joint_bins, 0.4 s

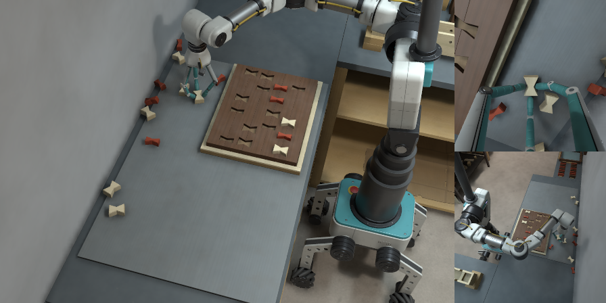R joints 99 13 -88 76 89 -92 66, 701 18 830, 0 0 -100, 100 -5 0, 28, tips 0 -19 200, 17 10 200, -18 11 199. Torso joints 228. Base. Camera 257 1370 2259, 15 -61 -78, -96 -27 2

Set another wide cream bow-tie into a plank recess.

128 128 128 128 128 128 128 6 128 135 128 123 126 128 133 126 128 128 128 128 128
